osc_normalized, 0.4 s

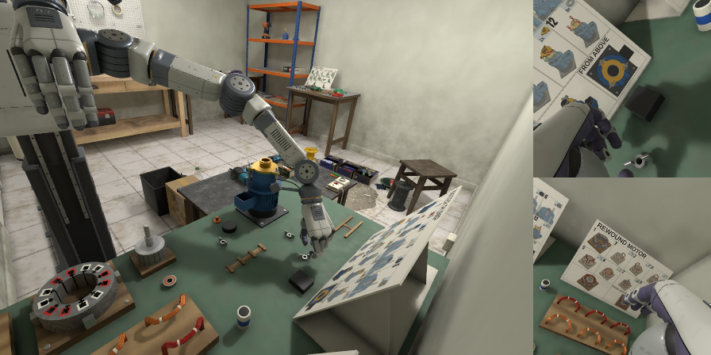R 440 115 429, 0 0 -100, 100 0 0, 96, tips 15 -12 123, 21 106 124, 4 106 125, -13 107 122, -28 104 102. L 595 538 31, -1 0 -100, -95 32 1, 14, tips 17 -26 107, 17 -67 108, 6 -43 74, -10 -40 66, -21 -39 59. Base. Camera 920 115 537, -69 54 -48, 59 81 6

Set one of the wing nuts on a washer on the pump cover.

[0.000, 0.000, 0.000, 0.000, 0.000, 0.000, -1.00, 0.000, 0.000, 0.000, 0.000, 0.000, 0.000, 0.000, 0.000, 0.000, 0.000, 0.000, 0.000, 0.000, 0.000, 0.000, -0.002, -0.011, -0.047, -0.001, 0.001, -0.007, 0.71, 0.000, 0.000, 0.000, 0.000, 0.000, 0.000, 0.000, 0.000, 0.000, 0.000, 0.000, 0.000, 0.000, 0.000, 0.000, 0.000, 0.000, 0.000]
